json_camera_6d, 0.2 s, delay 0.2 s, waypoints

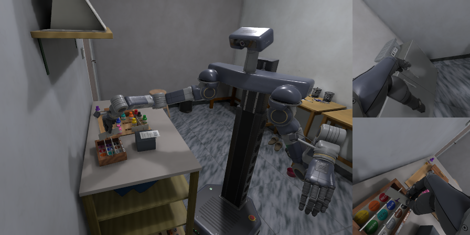R -374 75 1065, -8 87 48, -68 -40 61, 0, tips 15 40 123, 24 51 126, 6 52 125, -10 42 56, -22 42 51. L 428 271 635, -15 95 28, 57 -15 81, 96, tips 15 12 123, 21 -106 124, 4 -106 125, -13 -107 122, -28 -104 102. Base. Camera 680, 3 -90 -44
{"right": {"position": [-0.374, 0.075, 1.065], "rotation": [-0.728, 0.282, -0.624, -0.681, -0.400, 0.614], "gripper": 0.000, "thumb": [0.015, 0.040, 0.123], "index": [0.024, 0.051, 0.126], "middle": [0.006, 0.052, 0.125], "ring": [-0.010, 0.042, 0.056], "little": [-0.022, 0.042, 0.051]}, "left": {"position": [0.428, 0.271, 0.635], "rotation": [-0.806, -0.280, 0.522, 0.573, -0.147, 0.806], "gripper": 0.096, "thumb": [0.015, 0.012, 0.123], "index": [0.021, -0.106, 0.124], "middle": [0.004, -0.106, 0.125], "ring": [-0.013, -0.107, 0.122], "little": [-0.028, -0.104, 0.102]}, "base": [0.000, 0.000, 0.000]}

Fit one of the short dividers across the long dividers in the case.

{"right": {"position": [-0.359, 0.120, 1.027], "rotation": [-0.891, 0.174, -0.419, -0.449, -0.467, 0.762], "gripper": 0.000, "thumb": [0.021, 0.078, 0.100], "index": [0.018, 0.031, 0.115], "middle": [0.005, 0.033, 0.113], "ring": [-0.010, 0.042, 0.056], "little": [-0.022, 0.042, 0.051]}, "left": {"position": [0.427, 0.270, 0.636], "rotation": [-0.806, -0.280, 0.522, 0.573, -0.147, 0.806], "gripper": 0.096, "thumb": [0.015, 0.012, 0.123], "index": [0.021, -0.106, 0.124], "middle": [0.004, -0.106, 0.125], "ring": [-0.013, -0.107, 0.122], "little": [-0.028, -0.104, 0.102]}, "base": [0.000, -0.001, 0.000]}
